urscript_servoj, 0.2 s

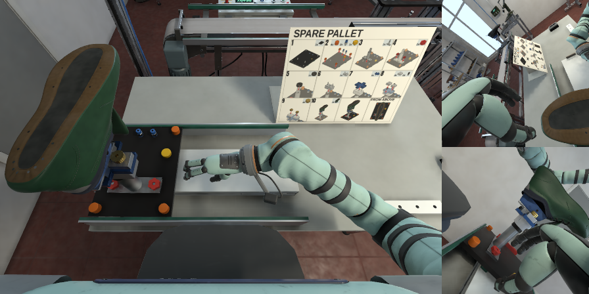R joints 24 31 -42 128 84 -59 -13, 286 48 145, 1 54 -84, 1 84 54, 54, tips 11 5 104, 20 73 106, 2 71 106. L joints 91 81 -41 94 152 -106 19, 457 250 480, 0 0 -100, -50 87 0, 46, tips 13 -10 105, 20 -68 106, 5 -69 105. Torso joints 258. Base. Head 0 54. Camera 120 0 587, 49 0 -87, 0 -100 0
servoj([0.4231, 0.5354, -0.7382, 2.2427, 1.4574, -1.0279, -0.2267]) # right
rq_move(84) # right
set_thumb([0.011, 0.005, 0.104]) # right
set_index([0.020, 0.073, 0.106]) # right
set_middle([0.002, 0.071, 0.106]) # right
servoj([1.5815, 1.4092, -0.7229, 1.6382, 2.6569, -1.8576, 0.3325]) # left
rq_move(109) # left
set_thumb([0.013, -0.010, 0.105]) # left
set_index([0.020, -0.068, 0.106]) # left
set_middle([0.005, -0.069, 0.105]) # left
set_torso([0.258])
set_base([0.000, 0.000, 0.0000])
set_head([0.0010, 0.9481])

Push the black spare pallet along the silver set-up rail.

servoj([0.4409, 0.6079, -0.6902, 2.3270, 1.5155, -1.0475, -0.1611]) # right
set_thumb([0.012, 0.006, 0.104]) # right
set_index([0.019, 0.073, 0.106]) # right
set_middle([0.003, 0.072, 0.105]) # right
set_index([0.020, -0.069, 0.106]) # left
